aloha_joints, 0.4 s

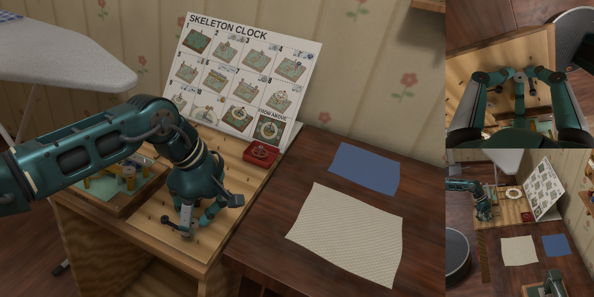R joints -2 -1 98 -18 -61 -151, 435 -19 783, 0 0 -100, -92 39 0, 24, tips 0 -20 152, 18 10 153, -18 10 153. Torso joints 726. Base. Camera 169 -356 1263, 56 59 -58, 76 -64 9
[-0.034, -0.025, 1.712, -0.319, -1.060, -2.641, 0.16, 0.000, -0.020, 0.152, 0.018, 0.010, 0.153, -0.018, 0.010, 0.153, 0.726, 0.000, 0.000, 0.000]

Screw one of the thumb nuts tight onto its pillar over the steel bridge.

[-0.034, -0.025, 1.712, -0.319, -1.060, -2.641, 0.04, 0.000, -0.012, 0.150, 0.007, 0.004, 0.148, -0.008, 0.005, 0.148, 0.726, 0.000, 0.000, 0.000]
